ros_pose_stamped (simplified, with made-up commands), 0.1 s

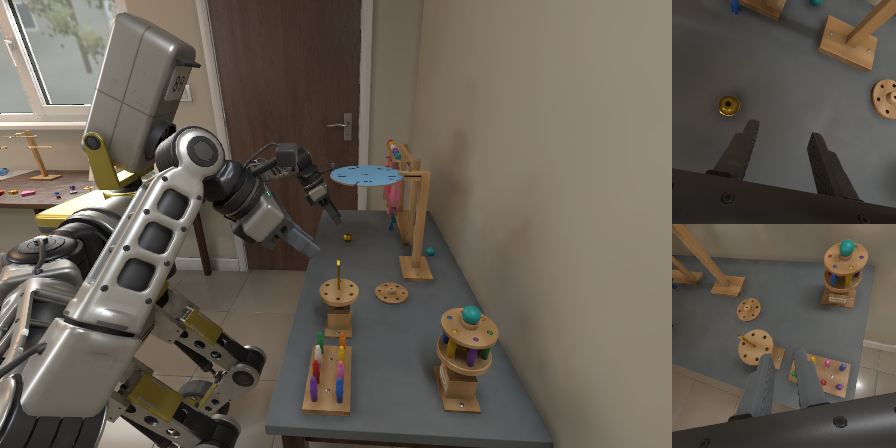R 440 -160 278, 56 37 -74, 48 -88 -8, 21. L 444 304 123, 53 -2 -85, 13 -99 11, 50. Base. Camera 527 -586 513, -9 90 -42, 100 9 -1
right_pose: {position: {x: 0.4400, y: -0.1599, z: 0.2784}, orientation: {x: -0.906, y: -0.216, z: -0.341, w: 0.124}}
right_gripper: {position: 0.0208}
left_pose: {position: {x: 0.4439, y: 0.3038, z: 0.1231}, orientation: {x: 0.958, y: 0.076, z: 0.276, w: 0.033}}
left_gripper: {position: 0.0504}
base: {forward: 0.0000, left: 0.0000, turn_left: 0.000}

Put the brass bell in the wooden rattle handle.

right_pose: {position: {x: 0.4383, y: -0.1640, z: 0.2682}, orientation: {x: -0.935, y: -0.165, z: -0.302, w: 0.086}}
left_pose: {position: {x: 0.4583, y: 0.3433, z: 0.0865}, orientation: {x: 0.961, y: 0.113, z: 0.251, w: -0.002}}
base: {forward: -0.0002, left: 0.0000, turn_left: 0.000}
